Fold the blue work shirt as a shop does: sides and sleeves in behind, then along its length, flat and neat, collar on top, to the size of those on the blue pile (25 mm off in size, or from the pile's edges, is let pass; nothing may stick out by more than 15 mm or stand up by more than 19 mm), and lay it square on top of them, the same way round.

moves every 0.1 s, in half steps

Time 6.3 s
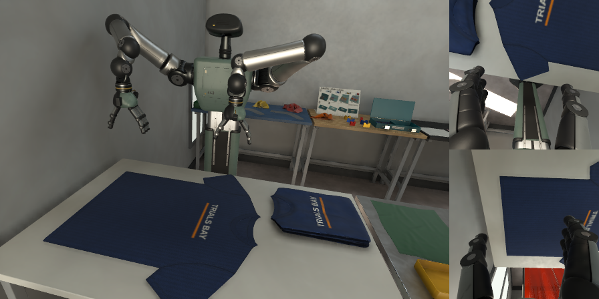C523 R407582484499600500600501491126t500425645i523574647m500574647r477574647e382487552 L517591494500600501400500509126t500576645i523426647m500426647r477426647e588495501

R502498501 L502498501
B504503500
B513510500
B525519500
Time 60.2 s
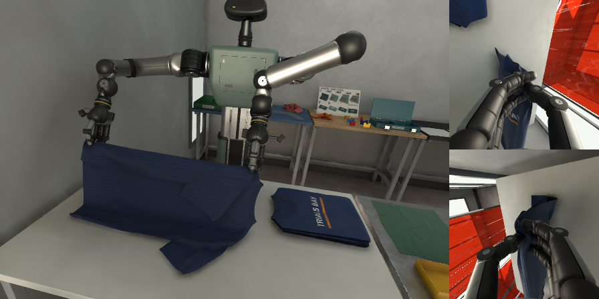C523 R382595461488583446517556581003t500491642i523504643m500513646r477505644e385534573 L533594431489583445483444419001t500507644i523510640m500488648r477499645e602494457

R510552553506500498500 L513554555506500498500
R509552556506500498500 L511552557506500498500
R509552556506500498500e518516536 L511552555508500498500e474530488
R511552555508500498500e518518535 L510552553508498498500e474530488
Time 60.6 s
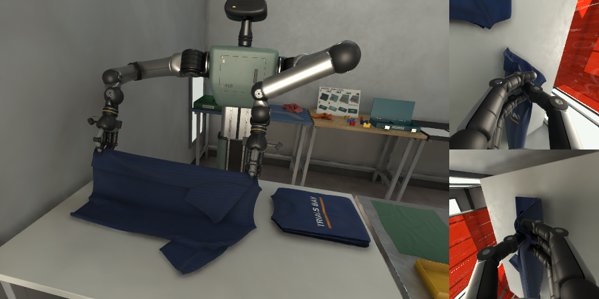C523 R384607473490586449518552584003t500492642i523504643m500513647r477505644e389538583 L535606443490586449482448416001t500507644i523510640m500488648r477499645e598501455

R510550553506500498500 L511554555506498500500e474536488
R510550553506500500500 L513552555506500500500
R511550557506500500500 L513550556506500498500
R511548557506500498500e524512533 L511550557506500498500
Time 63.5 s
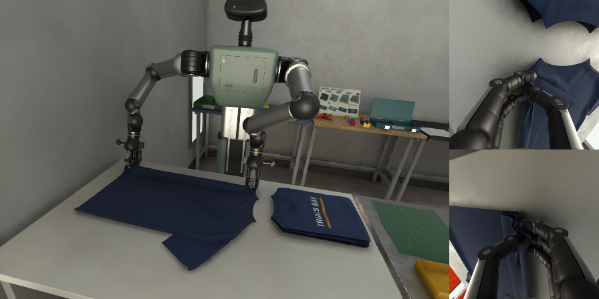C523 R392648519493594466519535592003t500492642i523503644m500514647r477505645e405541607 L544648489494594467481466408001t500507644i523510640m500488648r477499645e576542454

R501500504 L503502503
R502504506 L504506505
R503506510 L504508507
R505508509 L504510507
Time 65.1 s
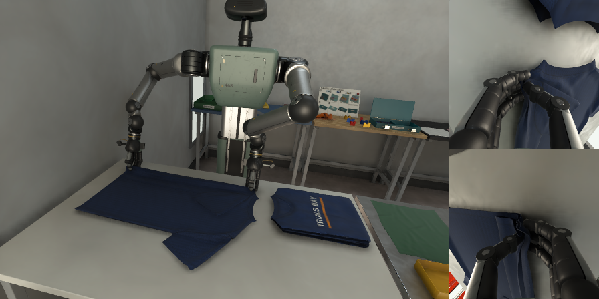C523 R393650521493594467519534592008t500489642i523511645m500515646r477511645e406541608 L544651491494594467481466408005t500509643i523496645m500486647r477492646e575545455

Rt500476503i500519502m500516501r500520502 Lt500524502m500483500r500477501
Rt500487501i500510500m500509500r500511500 Lt500514501i500484501m500490500r500488500
Rt500495500m500503500r500506500 Lt500506500m500496500r500496500
Ri500501500
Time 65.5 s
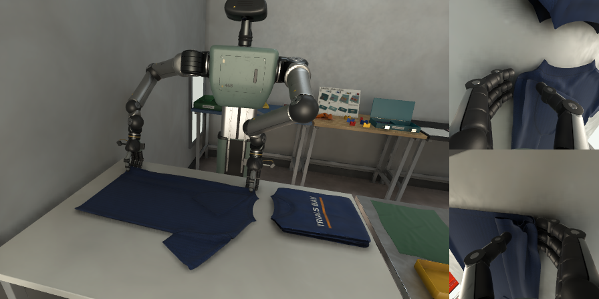C523 R393650521493594467519534592042t500469645i523529646m500529647r477529647e406541608 L544651491494594467481466408041t500530645i523474647m500471647r477472646e576545455

Lr500499500
Lm500499500
Lr500498500
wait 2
R502496501 L501498502
Li500498499
Li500499499
L502498501r500501500
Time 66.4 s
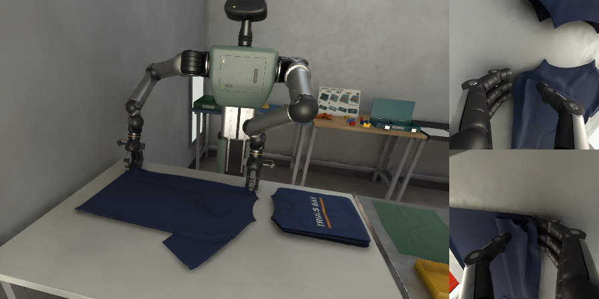C523 R393650521493594467519534592042t500469645i523529647m500529647r477529647e406541608 L544650491494594467481466408042t500531645i523471646m500471646r477470646e575545455

R503496503
Li500500501
L502498499
hold
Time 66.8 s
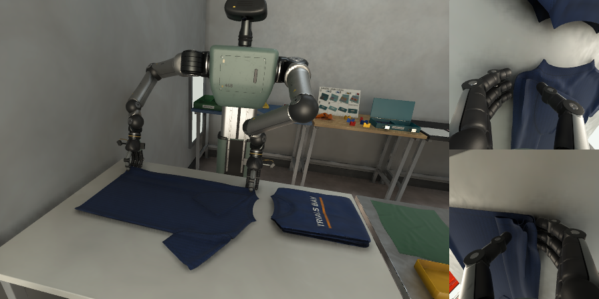C523 R393650521493594467519534592042t500469645i523529647m500529647r477529647e406541608 L544650490494594467481466408042t500531645i523470647m500471646r477471646e575544455

R501498502 L502498501
hold
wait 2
R504498507t500496500i500504500m500504500r500504500 L501494502t500504500i500497500m500497500r500496500
R506498515t500493500i500507500m500507500r500507500 L501490502t500507500i500493500m500493500r500493500
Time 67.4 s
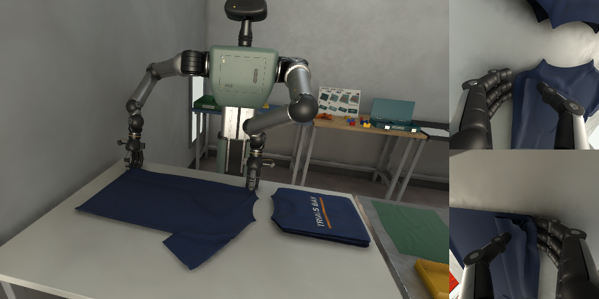C523 R393650522493594467519534592045t500468645i523531647m500531647r477531647e406540608 L544649491494594467481466408045t500532645i523469647m500469646r477469646e575544455

R506498523t500491500i500509500m500509500r500509500e508486512 L503482503502500501500t500509500i500491500m500491500r500490500
R507496527i500507500e500472508 L503476503r500493500
R507486525502500499500e494468500 L502468501504500499500t500505500
R504476515508500500500e489472497 L500464500506500498500
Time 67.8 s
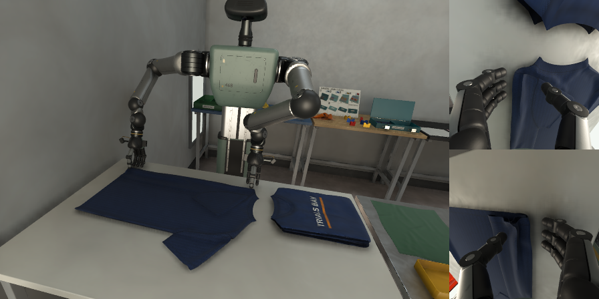C523 R394648527494595468519532593060t500461645i523538647m500538647r477538647e407535610 L544644491494595469481469407060t500540645i523462647m500462646r477462646e576540454

R504464507512500499500 L499462496506500498500
R502456501512500497500 L496464493508500498500
R501456496510500497500 L493466489508500500500
R499458490510500499500 L492464486508500500500
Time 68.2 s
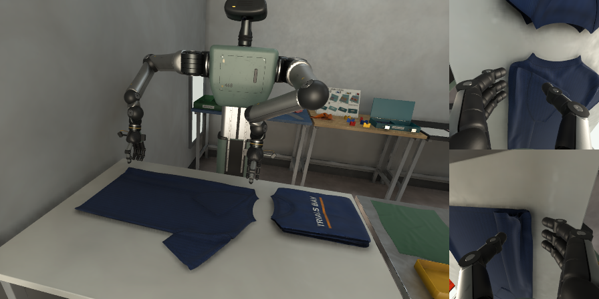C523 R394639527495597476520525595060t500460645i523539647m500538647r477538647e403529607 L543636489495597475480474405061t500540645i523462647m500462646r477461646e580531452

R500460484510500499500e473486470 L488466480506500498500
R496460476510500497500e472494466 L484468478506500498500
R493464469508500498500 L481468474508500498500
R492468465508500500500 L482472472506500500500e521460501
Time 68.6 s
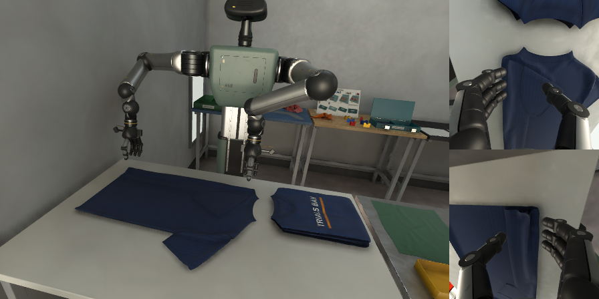C523 R392631520496598482520518596060t500460645i523539647m500538647r477538647e397527600 L539629483496598480480479404061t500540645i523462647m500462646r477461646e585523451

R495472466508500500500 L484476473506500500500e516466498
R494478471506500500500 L485482477e513482501
R497484480504500499500 L492488486502500499500e506492500
R499490488 L496492493502500499500e502494499
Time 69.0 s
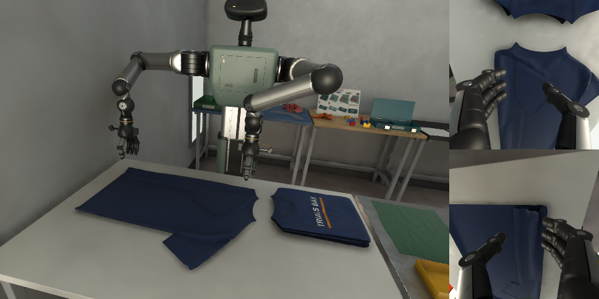C523 R391627515497599486520514597060t500460645i523539647m500538647r477538647e391526592 L536626479497598483480482404061t500540645i523462647m500462646r477461646e588518451

hold
hold
R502498501
hold
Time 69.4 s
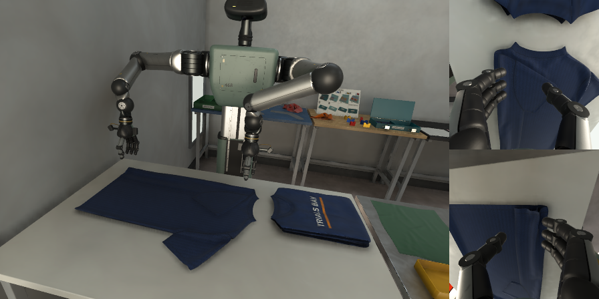C523 R391627514497599486520514597060t500460645i523539647m500538647r477538647e391526591 L536626478497598483480483404061t500540645i523462647m500462646r477461646e588517451

R502498501
R503504503
R503510503498500501500
R504518505496500501500
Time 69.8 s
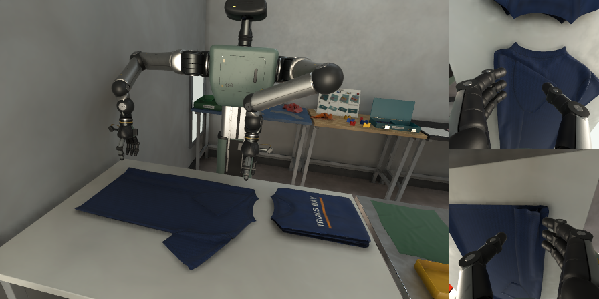C523 R391629514497599485520515597060t500460645i523539647m500538647r477538647e391526591 L536626478497598483480483404061t500540645i523462647m500462646r477461646e588517451

R504528507494500502500
R506536507492500502500e506512509
R505540505492500502500e506516513
R505540505490500501500
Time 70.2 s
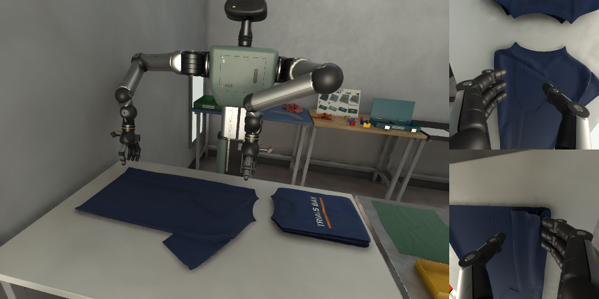C523 R392637515496598480520520596060t500460645i523539647m500538647r477538647e392528593 L536626478497598483480483404061t500540645i523462647m500462646r477461646e588518451

R504538505490500501500
R503532503490500503500
R502528501492500502500
R501524498
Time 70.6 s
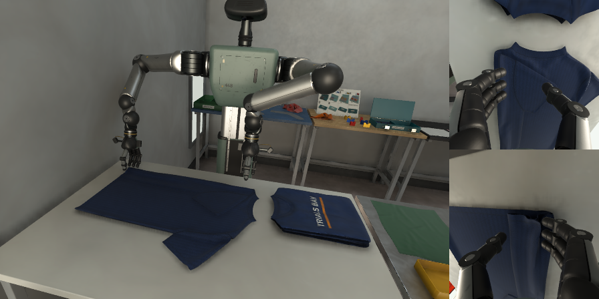C523 R392644516495597475520525595060t500460645i523539647m500538647r477538647e393529594 L536626478497598483480483404061t500540645i523462647m500462646r477461646e588518451

R501520496e494512487
R500514494
R502508491
R501502489
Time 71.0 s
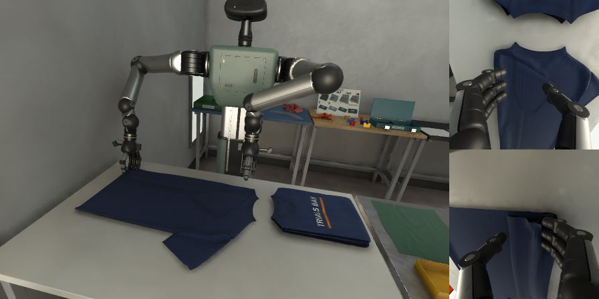C523 R392648513495597475520526595060t500460645i523539647m500538647r477538647e391531591 L536626478497598483480483404061t500540645i523462647m500462646r477461646e588518451

R498500484e484492473
R499498480e482490464
R498498478e482488464
R498498476e484492465
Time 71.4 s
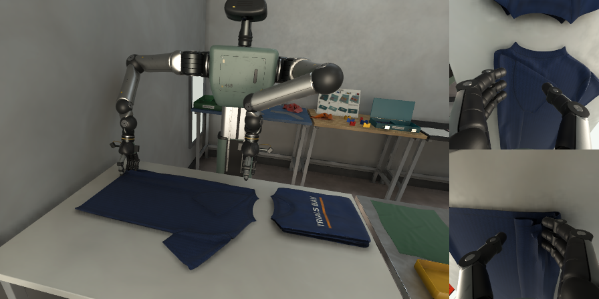C523 R390648509495597475520526595060t500460645i523539647m500538647r477538647e388529585 L536626478497598483480483404061t500540645i523462647m500462646r477461646e588518451

R498498478e486494464
R498498478e485490461
R498498476e485490461
R497498474e488494462
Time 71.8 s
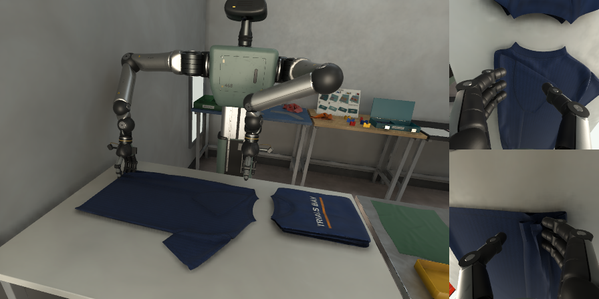C523 R389648503495597475520526595060t500460645i523539647m500538647r477538647e385527577 L536626478497598483480483404061t500540645i523462647m500462646r477461646e588518451

R497496474e489494461
R498492476504500499500e488492458
R498484476506500498500e488488458
R495474474508500498500
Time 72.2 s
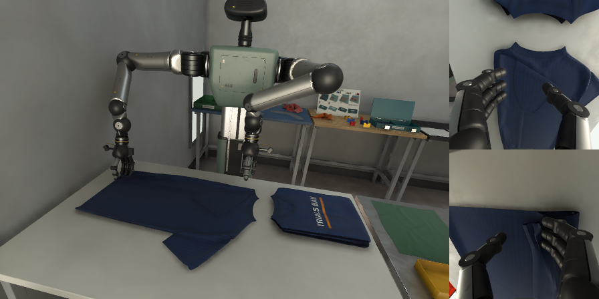C523 R388646497496597478520523595060t500460645i523539647m500539647r477539647e382525569 L536626478497598483480483404061t500540645i523462647m500462646r477461646e588518451

R496468476508500500500
R495466481506500500500
R496468485506500498500
R497476490
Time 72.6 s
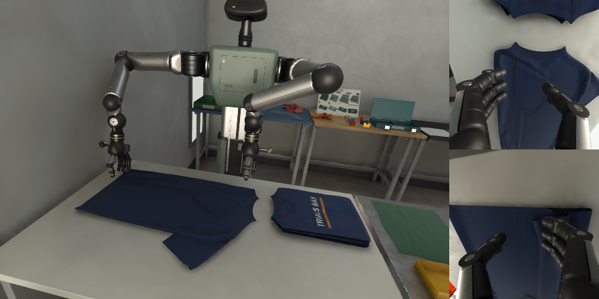C523 R386639493497598482520518596060t500460645i523539647m500539647r477539647e382525566 L536626478497598483480483404061t500540645i523462647m500462646r477461646e588518451

R498484494502500501500
hold
hold
hold
hold
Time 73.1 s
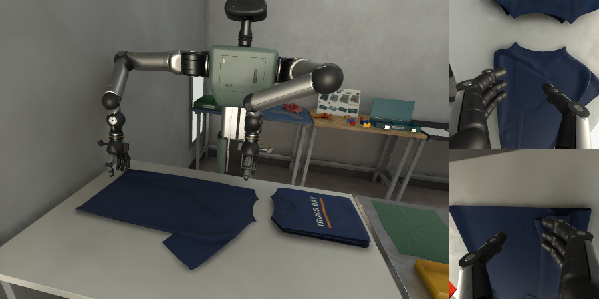C523 R386638492496598483520517596060t500460645i523539647m500539647r477539647e381525565 L536626478497598483480483404061t500540645i523462647m500462646r477461646e588518451

R504498507
R506498513
R508500521498500501500
R508502529496500501500
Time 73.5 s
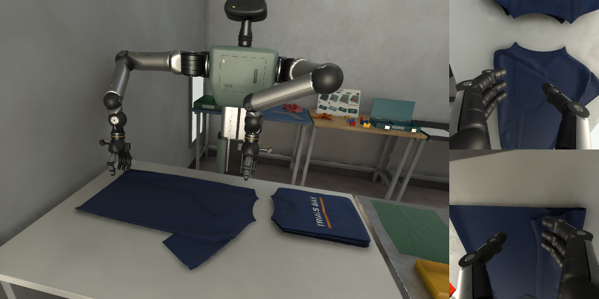C523 R387639495496598482520518596060t500460645i523539647m500539647r477539647e382524567 L536626478497598483480483404061t500540645i523462647m500462646r477461646e588518451

R511504539494500500500
R512506542494500500500
R511508541494500502500
R510510537494500502500
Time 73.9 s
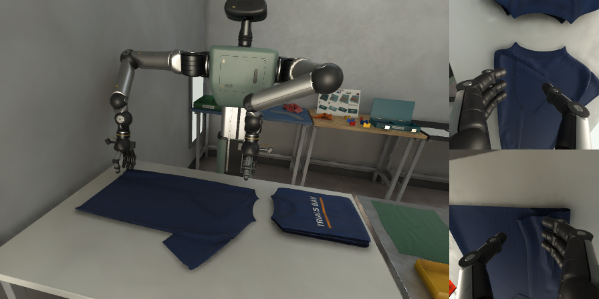C523 R389641504495597478520522595060t500460645i523539647m500539647r477539647e384523576 L536626479497598483480483404061t500540645i523462647m500462646r477461646e588518451

R510512530494500502500e511502532
R508512523494500502500
R507516517
R503522512498500499500e494494487
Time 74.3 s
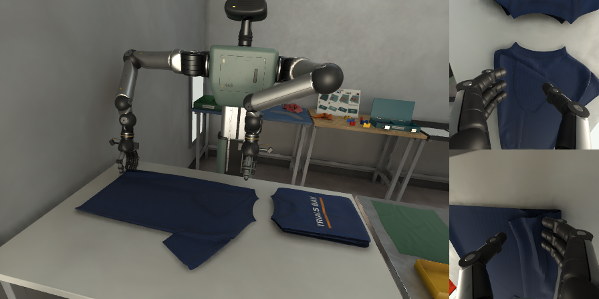C523 R390644508495597475520525595060t500460645i523539647m500539647r477539647e386524581 L536626478497598483480483404061t500540645i523462647m500462646r477461646e588517451

R502524508e492494479
R504520507e492494477
R505512511e495494489
R506504515e499494496
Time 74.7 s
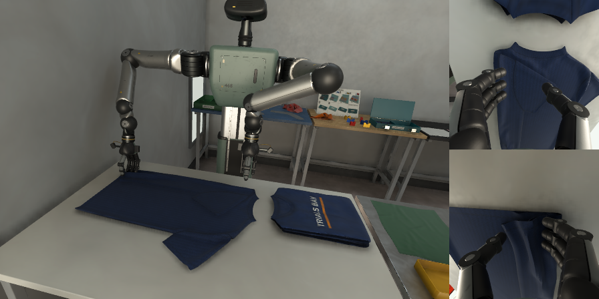C523 R391648510495597475520526595060t500460645i523539647m500539647r477539647e385522578 L536626478497598483480483404061t500540645i523462647m500462646r477461646e588517451

R505500519e498490501
R506500523e500488500
R506500523e501490504
R506498521e501492504
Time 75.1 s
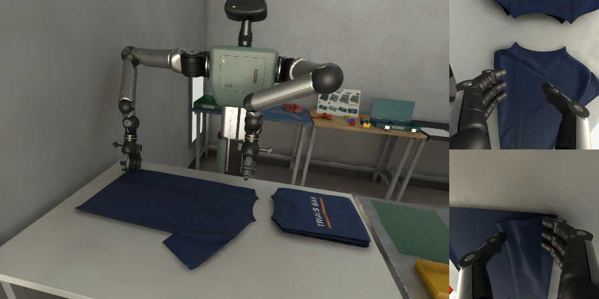C523 R392648514495597475520526595060t500460645i523539647m500539647r477539647e385520578 L536626478497598483480483404061t500540645i523462647m500462646r477461646e588518451

R506498521e501490502
R506498523e501490502
R506498521
R505498517
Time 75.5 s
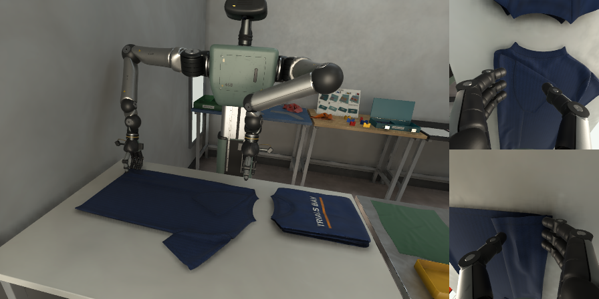C523 R392648518495597475520526595060t500460645i523539647m500539647r477539647e386517580 L536626478497598483480483404061t500540645i523462647m500462646r477461646e588517451

R504494514502500499500
R502486508504500499500
R502476506504500499500
R502466506504500501500
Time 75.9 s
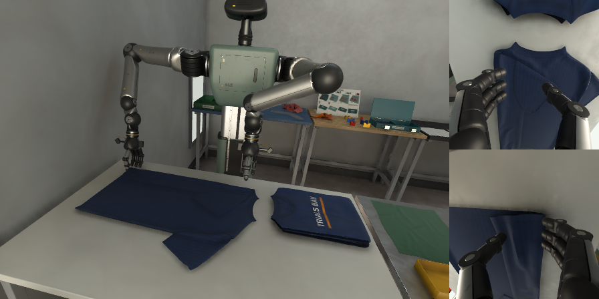C523 R393645520496597477520523595060t500460645i523539647m500539647r477539647e387516582 L536626478497598483480483404061t500540645i523462647m500462646r477461646e588517451

R501466504504500501500
R499470502504500499500
R501478502
R501484502
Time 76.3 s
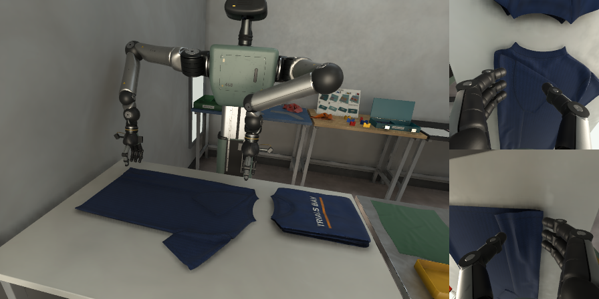C523 R392639520496598479520521596060t500460645i523539647m500539647r477539647e388513585 L536626478497598483480483404061t500540645i523462647m500462646r477461646e588517451

hold
hold
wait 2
R503498497500498500500 B500500498
R504498493 B501501495
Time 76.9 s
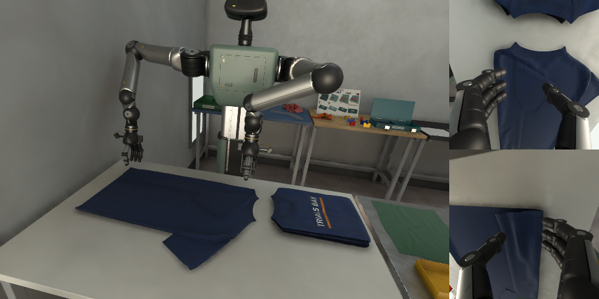C523 R392639520496598480520521596060t500460645i523539647m500539647r477539647e388513586 L535626478497598483480483404061t500540645i523462647m500462646r477461646e588517451

R506498490500496500500 B501501493
R506498486 B502501491
R508498483501496502500 B502501488
R507498481501494502500 B502501486
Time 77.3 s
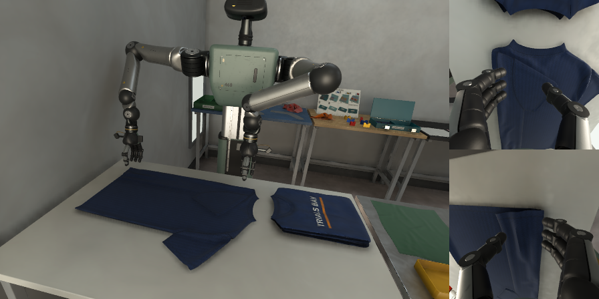C523 R393639520496598480520521596060t500460645i523539647m500539647r477539647e388514586 L534626477496598483477483404061t500540645i523462647m500462646r477461646e585517449

R509498479500494500500 B502501484
R510498475500494500500 B503501482
R511498472500492500500e490518478 B503502481
R511498470500492500500 B503502480
